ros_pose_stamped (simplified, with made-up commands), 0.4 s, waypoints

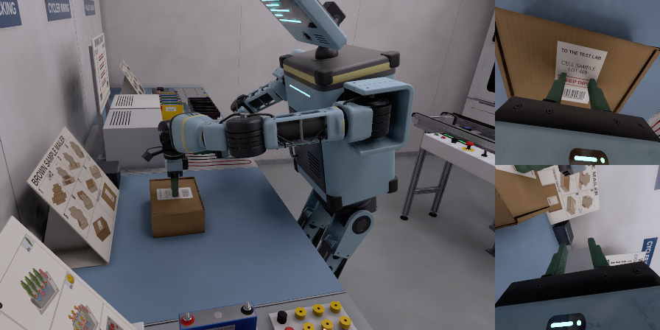R 438 -192 178, 99 1 -11, 11 1 99, 40. L 527 -17 92, 0 0 -100, 1 -100 0, 41. Base. Camera 571 1033 647, -25 -88 -40, -97 24 5
right_pose: {position: {x: 0.4380, y: -0.1918, z: 0.1783}, orientation: {x: 0.523, y: 0.531, z: 0.472, w: 0.471}}
right_gripper: {position: 0.0397}
left_pose: {position: {x: 0.5271, y: -0.0170, z: 0.0924}, orientation: {x: -1.000, y: -0.004, z: -0.001, w: 0.001}}
left_gripper: {position: 0.0414}
base: {forward: 0.0000, left: 0.0000, turn_left: 0.000}

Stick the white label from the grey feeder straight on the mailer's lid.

right_pose: {position: {x: 0.4384, y: -0.1918, z: 0.1770}, orientation: {x: 0.521, y: 0.536, z: 0.471, w: 0.468}}
left_pose: {position: {x: 0.5045, y: -0.0168, z: 0.1010}, orientation: {x: -1.000, y: -0.001, z: 0.003, w: 0.005}}
base: {forward: -0.0002, left: 0.0001, turn_left: 0.000}
